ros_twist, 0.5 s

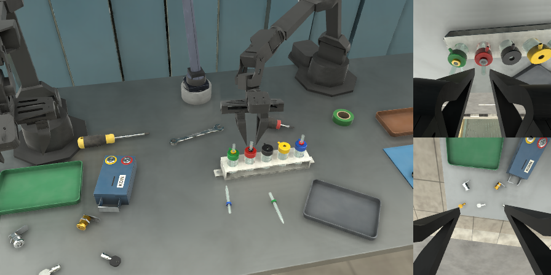R 397 -472 1081, 2 -6 -100, 0 100 -6, 66. L 365 21 928, 39 -11 -91, 29 96 1, 22. Camera 961 -322 1567, -69 26 -68, 35 94 1

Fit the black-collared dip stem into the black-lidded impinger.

right_twist: {linear: {x: 0.000, y: 0.000, z: 0.000}, angular: {x: 0.00, y: 0.00, z: 0.00}}
right_gripper: {position: 0.066}
left_twist: {linear: {x: -0.002, y: 0.004, z: -0.029}, angular: {x: -0.02, y: -0.01, z: -0.01}}
left_gripper: {position: 0.022}
